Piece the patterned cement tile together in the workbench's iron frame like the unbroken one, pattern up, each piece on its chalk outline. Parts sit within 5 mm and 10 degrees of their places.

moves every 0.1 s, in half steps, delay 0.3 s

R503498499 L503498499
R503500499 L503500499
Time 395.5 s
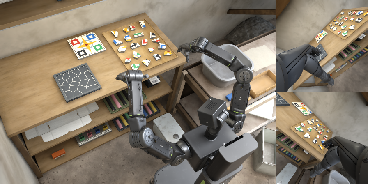C553 R590802556500600500452500587081t513490603i518589604m503590605r489590602l476588586e667779502 L503794489500600500548500413081t513510603i518411604m503410605r489410602l476412586e523784402

hold
Re503492503 Le496494498
Re505484504 Le493488495
Re507478503 Le492484492
Re507476503 Le491482492
Re508474506 Le489480489
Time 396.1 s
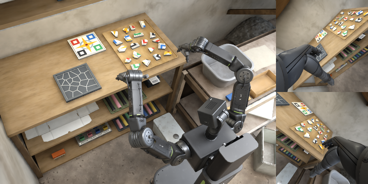C553 R590802556500600500451500587081t513490603i518589604m503590605r489590602l476588586e667779502 L503794489500600500548500413081t513510603i518411604m503410605r489410602l476412586e523784402

Re510470507 Le489476489
Re510466507 L503500499e488472488
Re508462506 Le488470488
R501500498e508460508 Le486468487
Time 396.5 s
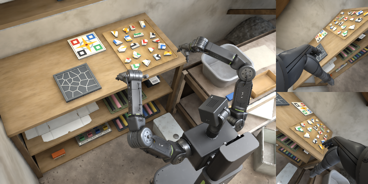C553 R590802556500600500452500587081t513490603i518589604m503590605r489590602l476588586e668775503 L503794489500600500548500413081t513510603i518411604m503410605r489410602l476412586e521780400

Re508458508 Le485468489
Re507458509 Le485466489
R503500499e505456509 Le487466490
Re505456509 Le487466490
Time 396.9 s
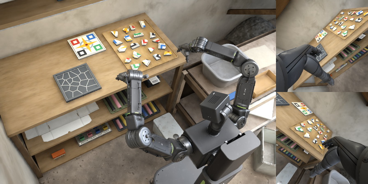C553 R590802556500600500452500587081t513490603i518589604m503590605r489590602l476588586e670768504 L503794489500600500548500413081t513510603i518411604m503410605r489410602l476412586e519775398

Re503456508 Le488466493
Re501458509 Le488466493
Re501458509 Le487466494
Re498458510 Le489464495
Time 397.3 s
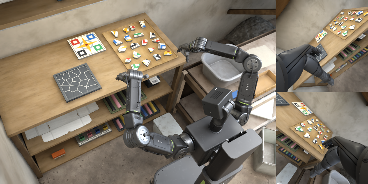C553 R590803556500600500451500587081t513490603i518589604m503590605r489590602l476588586e671760505 L503794489500600500548500413081t513510603i518411604m503410605r489410602l476412586e517769396

R503498499e496456509 Le489464495
Re496456509 Le488464497
Re494456508 Le488464497
Re494462508 Le490468498
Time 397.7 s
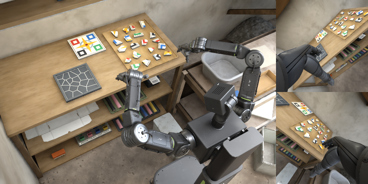C553 R590803556500600500452500587081t513490603i518589604m503590605r489590602l476588586e672752507 L503794489500600500548500413081t513510603i518411604m503410605r489410602l476412586e514763394

Re493468506 L501496498e494474499
R503498499e493476506 Le494478499
Re496480505 Le496482500
Re496484505 Le496484500
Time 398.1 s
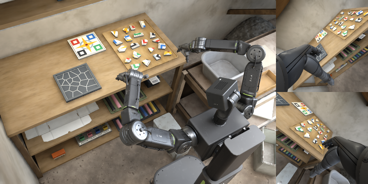C553 R590803556500600500452500587081t513490603i518589604m503590605r489590602l476588586e671744508 L503794489500600500548500412081t513510603i518411604m503410605r489410602l476412586e513756393

hold
hold
hold
hold
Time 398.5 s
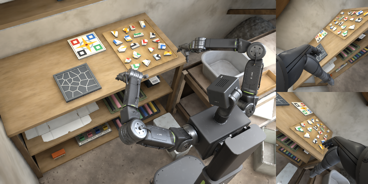C553 R590803556500600500451500587081t513490603i518589604m503590605r489590602l476588586e670740508 L503794489500600500548500412081t513510603i518411604m503410605r489410602l476412586e512753393

R495498491494506508500e508508512 L504498500
R489500485486512518500e516520524 L504502500
R480504476474520530500e528540540 L504510502500502500500
R474506474464526539500e534560552 L503518503
R468504469453534548500e536570557 L504526506500504500500
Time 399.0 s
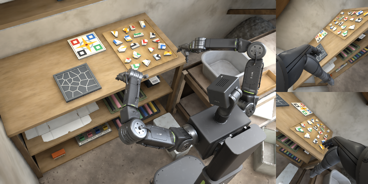C553 R589802555498600498453501588081t513490603i518589604m503590605r489590602l476588586e671740509 L503794489500600500548500413081t513510603i518411604m503410605r489410602l476412586e512752393

R464500467446542555500 L503534508502504501500
R463494469441546557500 L503542508502504501500
R464488472437546556500 L503548508500506500500
R466482479436546553500 L503554508500506500500
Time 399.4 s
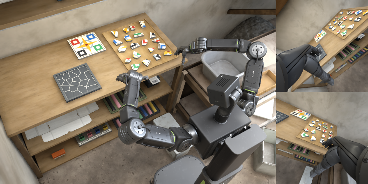C553 R583803549471593477468513594081t513490603i518589604m503590605r489590602l476588586e676749517 L503798490500600500547500412081t513510603i518411604m503410605r489410602l476412586e511753394

R470478485435548550500 L504556511500506500500
R475476493436548549500e512518507 L503560512500506500500
R481474498435548546500e514512504 L505562513500508500500
R485472504433548545500 L503564512500508500500
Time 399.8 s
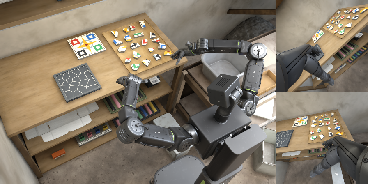C553 R575800544434564460487542590081t513490603i518589604m503590605r489590602l476588586e680756522 L503807492500600500544500410081t513510603i518411604m503410605r489410602l476412586e509755396

R489472511431550544500 L503564512502508501500
R492474518430550542500 L503562512502506501500
R497474523428550541500 L503560512500506500500
R503478528428548541500 L504556511500506500500
